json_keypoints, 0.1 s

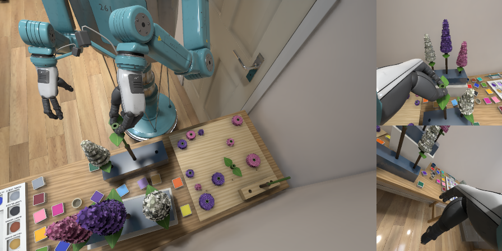R 416 -162 172, 0 0 -100, 100 0 0, 96, tips 15 -12 123, 21 106 124, 4 106 125. L 568 103 353, 36 -45 -82, -77 -63 0, 4, tips 16 -33 124, 16 -58 125, 7 -45 62. Base. Camera 751 249 761, -45 6 -89, -7 99 10
{"right": {"points": [416.4, -162.3, 291.5, 358.4, -162.3, 171.5, 474.4, -162.3, 171.5], "thumb": [15.0, -12.0, 123.1], "index": [21.2, 105.6, 124.3], "middle": [4.0, 106.3, 125.3]}, "left": {"points": [524.8, 156.9, 451.6, 559.2, 95.8, 353.5, 577.5, 110.8, 353.4], "thumb": [15.6, -33.0, 124.1], "index": [15.8, -58.3, 125.4], "middle": [6.9, -45.0, 62.4]}, "base": [0.0, 0.0, 0.000]}

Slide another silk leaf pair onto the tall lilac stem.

{"right": {"points": [416.4, -162.3, 291.5, 358.3, -162.3, 171.5, 474.3, -162.3, 171.5]}, "left": {"points": [524.7, 157.0, 447.7, 560.4, 97.1, 349.6, 575.9, 109.8, 349.5], "thumb": [16.2, -43.8, 121.2], "index": [17.5, -46.8, 121.4], "middle": [6.8, -45.0, 62.3]}}
